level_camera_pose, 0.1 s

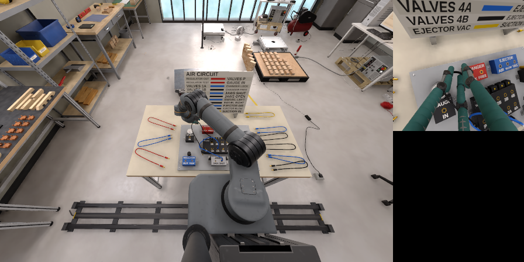R 6 861 654, 35 86 37, 76 -49 42, 24. Base. Head 0 57. Camera 969, 0 84 54, 100 0 0
R501715413535586537576451542024 B500500500 E500500

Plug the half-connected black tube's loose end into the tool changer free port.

R500712408530586541569451554024
